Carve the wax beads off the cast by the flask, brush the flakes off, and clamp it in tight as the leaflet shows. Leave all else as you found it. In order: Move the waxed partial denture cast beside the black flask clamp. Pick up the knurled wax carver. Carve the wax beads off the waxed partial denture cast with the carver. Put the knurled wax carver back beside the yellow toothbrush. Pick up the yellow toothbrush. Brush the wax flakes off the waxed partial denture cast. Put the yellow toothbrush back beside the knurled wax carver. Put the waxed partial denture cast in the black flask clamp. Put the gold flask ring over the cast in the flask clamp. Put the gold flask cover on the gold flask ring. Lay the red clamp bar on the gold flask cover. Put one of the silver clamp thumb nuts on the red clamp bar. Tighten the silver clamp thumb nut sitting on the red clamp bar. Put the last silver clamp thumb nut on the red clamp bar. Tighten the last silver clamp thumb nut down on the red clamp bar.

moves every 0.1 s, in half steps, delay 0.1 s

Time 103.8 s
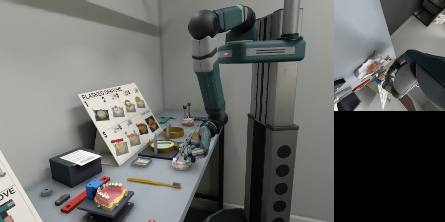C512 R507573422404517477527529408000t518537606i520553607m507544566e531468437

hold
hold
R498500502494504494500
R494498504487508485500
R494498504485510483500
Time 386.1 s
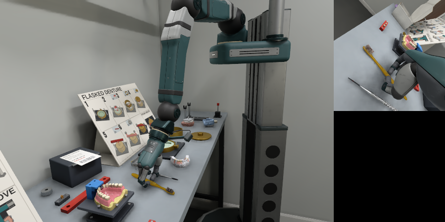C512 R482589401489599505445499417002t517534606i518556608m507545562e518452444

hold
hold
hold
R498500502
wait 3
Rt499502499i501495496
Rt500500499i500499500
Rt500498500i500502500
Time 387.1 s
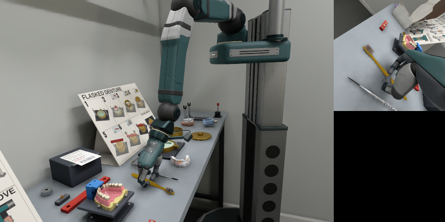C512 R482589401489599505445499417002t517534606i518557608m507545562e518452444

Rt500495502i499504500
Rt500492500i499510499m500499503
Rt500496500i499508499m500499507
Rm500498507
Ri500501500m499500506
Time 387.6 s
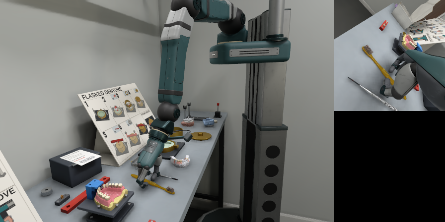C512 R482589401489599506445499417013t517527606i517566608m507543567e518452444

Rm499500505
Rt500501500
hold
Ri500499500m500501501
hold
R500486502
